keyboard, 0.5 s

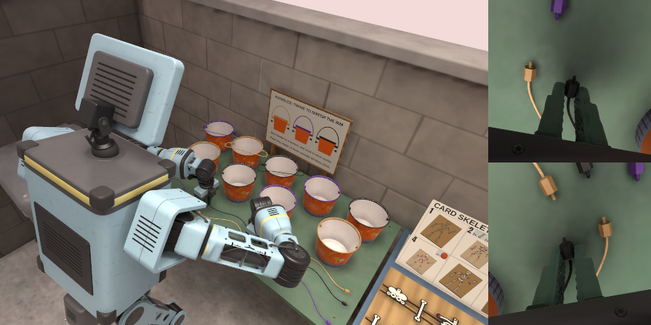R 110 1045 751, 1 100 0, -66 1 -75, 12. L -117 1044 946, 0 100 0, 65 0 76, 12. Base. Camera 1081, 3 64 77, 100 -5 0

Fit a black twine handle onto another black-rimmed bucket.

R> a4 r115 w4 q24 x12 L> d2 r115 s3 e17 x12
